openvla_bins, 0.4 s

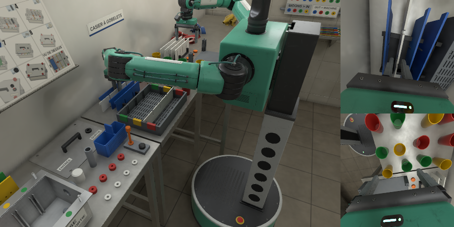R 96 -436 1386, 4 79 61, -90 -23 36, 110. L -298 -136 1340, 4 79 61, 90 24 -37, 22. Base. Camera 1618, -4 -79 -61

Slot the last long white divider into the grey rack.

128 128 128 128 128 128 255 128 131 130 128 128 128 50 128 128 128
